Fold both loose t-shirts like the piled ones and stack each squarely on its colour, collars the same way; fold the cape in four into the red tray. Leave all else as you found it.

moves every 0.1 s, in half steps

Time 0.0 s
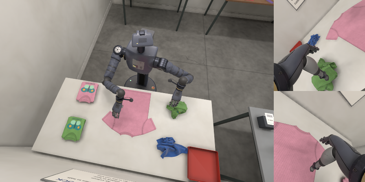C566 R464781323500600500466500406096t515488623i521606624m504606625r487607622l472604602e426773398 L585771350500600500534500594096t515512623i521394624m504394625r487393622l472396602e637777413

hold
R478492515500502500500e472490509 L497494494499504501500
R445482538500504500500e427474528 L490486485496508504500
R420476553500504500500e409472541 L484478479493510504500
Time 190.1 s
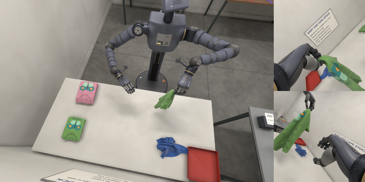C566 R492736357546571446546429446046t515516624i521577625m504578625r487578622l473581609e436729470 L570693336481593467546538581002t516460623i521442625m505443624r487447622l473445609e666665401

hold
hold
hold
hold
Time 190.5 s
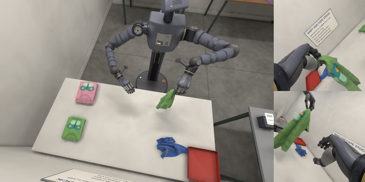C566 R492736357546571446546429446046t515516624i521577625m504578625r487578622l473581609e436729470 L570693337481593467546538581002t516460623i521442625m505443624r487447622l473445609e666665401

hold
hold
R504494498507502496500 L499500501500510500500
R510488495514504494500t500499500i500501500 L496500502501520499500
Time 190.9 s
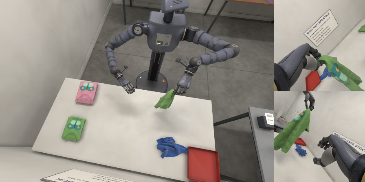C566 R492735357547571447544430445046t515516624i521577625m504578625r487578622l473581609e436728470 L570693337481593468548537579002t516460623i521442625m505443624r487447622l473445609e666666401

R513484495515504492500 L496500502501524499500
R513486495517504491500 L496498502501524499500
R513488495517504491500 L496498502501522499500
R510486495517504491500m500501500r500501500 L496500502501522499500
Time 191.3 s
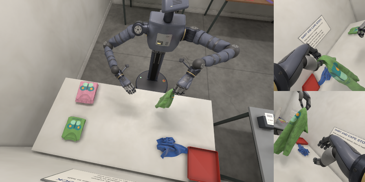C566 R495732356550574455538435435047t515515624i521578625m504578625r487578622l473581609e433723466 L569693337477593473562536570002t516460623i521442625m505443624r487447622l473445609e667667401

R510486495517504491500 L497502503500524497500e501500501
R511486494517504491500 L497500503500524497500
R513486495515504492500 L496498502501522499500
R513488495515504492500t500499500l500501500 L496500502501522499500
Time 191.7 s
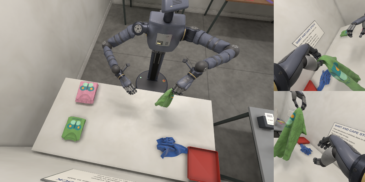C566 R497730355553576462532441426048t515515624i521578625m504579625r487579622l473581609e432719463 L568693338474594477573534559002t516460623i521442625m505443624r487447622l473445609e667667401

R511488494517504491500 L496502502501524499500
R511488494517504491500 L494500503501524499500
R510486495517504491500 L494502503503524497500
R511486497517504491500i500501500m500501500r500501500 L496500502501524499500
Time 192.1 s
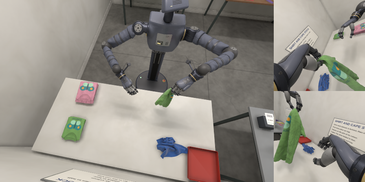C566 R500727354557577471526449418048t515515624i521578625m504579625r487579622l473581609e432717459 L567693338472595483583532545002t516460623i521442625m505443624r487447622l473445609e666671399

R511486494515504492500 L496500502500522497500
R511488494515504492500e501488482 L496500502500522497500
R511488494517504491500 L494500503501524499500
R510488495517504491500t500499500l500501500 L496500502501524499500
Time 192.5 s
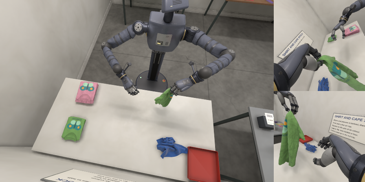C566 R503724354561576478521458412049t515515624i521579625m504579625r487580622l473581609e433715455 L566694339471595489590531530002t517460623i521442625m505443624r487447622l473445609e663674396

R510488495517504491500 L496500502503522497500
R510488495517504491500 L494500503503522497500
R513486495515504492500 L494500503500524497500e476500485
R513488495515504492500i500501500m500501500 L494502500500524497500
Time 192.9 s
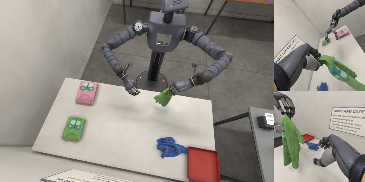C566 R505722353566574486516468407050t515514624i521579625m504579625r487580622l473582609e434714451 L565694339472596495595529514002t517460623i521442625m505443624r487447622l473445609e658675393

R510488495517504491500 L496500502501522499500
R510488495517504491500 L494500503503522497500
R511486494515504492500 L496500502501524496500
R510488495514504491500 L496500502501522499500
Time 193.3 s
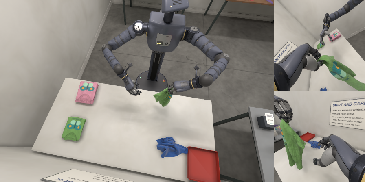C566 R508719352570571492511479403051t515514624i521580625m504580625r487580622l473582609e435713447 L564694340474596500596526498002t517460623i521443625m505443624r487447622l473445609e652676390

R507492498508502494500 L496500502500514500500
hold
hold
hold
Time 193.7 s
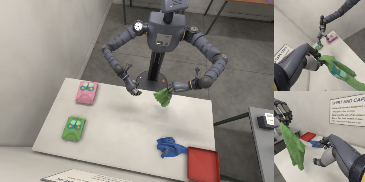C566 R509718352572570494510482402051t515514624i521580625m504580625r487580622l473582609e436713446 L563694340474596502596526492002t517460623i521443625m505443624r487447622l473445609e650677389

hold
hold
hold
hold
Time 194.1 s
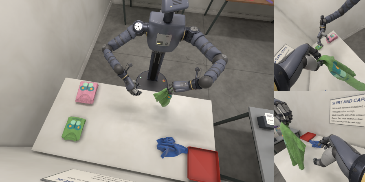C566 R508718351572570494510482402051t515514624i521580625m504580625r487580622l473582609e435713446 L563694340474596502596526492002t517460623i521443625m505443624r487447622l473445609e650677389

hold
hold
R525482491504498496500t500497500i500502500m500502500r500503500l500503500
R549464480508496491500t500496500i500504500m500504500r500505500l500505500
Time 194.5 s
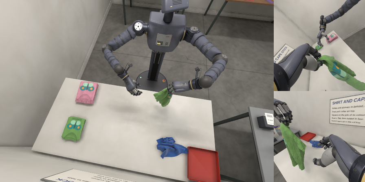C566 R510717351573569496510483402052t515513624i521580625m504581625r487580622l473583609e436713444 L563694340474596502596526492002t517460623i521443625m505443624r487447622l473445609e650677389

R560460474510494490500t500496500i500504500
R562466476510494490500t500497500i500503500m500503500r500503500
R557470480510494490500t500496500i500503500m500503500r500503500l500502500e532490451
R552474480510494490500i500503500m500503500r500503500l500502500e531486455
